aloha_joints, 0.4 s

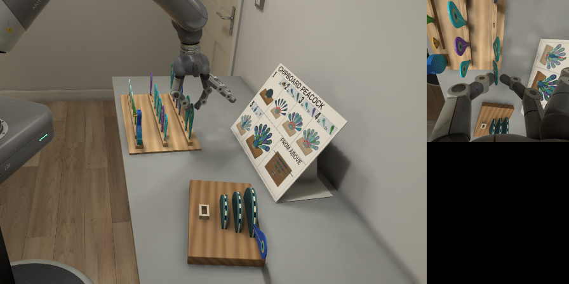R joints -41 34 17 94 -32 56 23, 433 487 158, 11 6 -99, 87 47 12, 8, tips 0 -18 176, 30 125 157, 0 14 178, -30 125 157. Torso joints 752. Base. Camera 672 -567 694, -12 84 -53, 97 21 11
[-0.713, 0.598, 0.304, 1.642, -0.557, 0.970, 0.396, 0.06, 0.000, -0.018, 0.176, 0.030, 0.125, 0.157, 0.000, 0.014, 0.178, -0.030, 0.125, 0.157, 0.752, 0.000, 0.000, 0.000]

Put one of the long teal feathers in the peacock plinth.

[-0.712, 0.598, 0.304, 1.643, -0.557, 0.967, 0.398, 0.00, 0.000, -0.012, 0.176, 0.030, 0.125, 0.157, 0.000, 0.008, 0.178, -0.030, 0.125, 0.157, 0.752, 0.000, 0.000, 0.000]
